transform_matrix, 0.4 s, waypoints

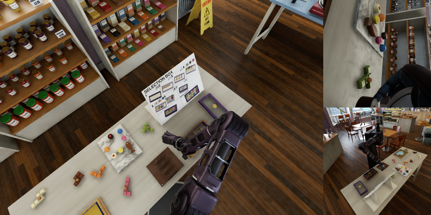R 287 -419 99, 31 -54 -78, 89 46 4, 17, tips 13 19 104, 12 59 105, 6 37 52, -9 35 47, -18 35 43. Base. Camera 151 -210 1008, 26 -35 -90, -88 -48 -6
matrix: -0.337 0.889 0.310 0.287 0.708 0.456 -0.539 -0.419 -0.620 0.038 -0.783 0.099; gripper: 0.017; thumb: 0.013 0.019 0.104; index: 0.012 0.059 0.105; middle: 0.006 0.037 0.052; ring: -0.009 0.035 0.047; little: -0.018 0.035 0.043
base: 0.000 0.000 0.000

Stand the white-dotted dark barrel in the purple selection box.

matrix: -0.316 0.902 0.293 0.196 0.720 0.429 -0.545 -0.473 -0.618 0.039 -0.785 0.083; gripper: 0.002; thumb: 0.014 0.030 0.101; index: 0.014 0.048 0.102; middle: 0.005 0.037 0.052; little: -0.018 0.034 0.044
